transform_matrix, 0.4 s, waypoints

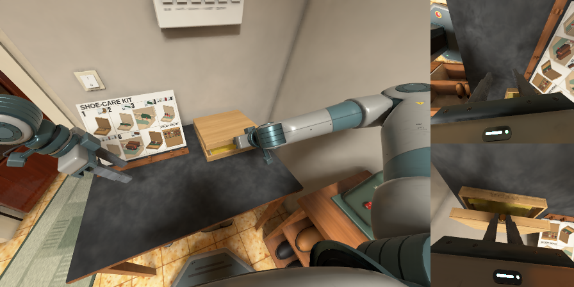R 585 -219 113, 68 9 -73, -14 99 0, 21. L 447 222 199, 14 -32 -94, 92 39 0, 60. Head -11 46. Camera 133 -16 597, 68 -14 -72, -20 -98 0
right matrix: -0.724 -0.139 0.676 0.585 -0.103 0.990 0.094 -0.219 -0.683 -0.001 -0.731 0.113; gripper: 0.021
left matrix: -0.367 0.920 0.138 0.447 0.863 0.392 -0.318 0.222 -0.347 0.002 -0.938 0.199; gripper: 0.060
head: -0.201 0.800

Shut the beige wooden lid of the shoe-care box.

right matrix: -0.733 -0.139 0.666 0.580 -0.107 0.990 0.089 -0.219 -0.672 -0.005 -0.741 0.074; gripper: 0.013
left matrix: -0.367 0.920 0.138 0.447 0.863 0.392 -0.319 0.222 -0.347 0.002 -0.938 0.199
head: -0.202 0.799
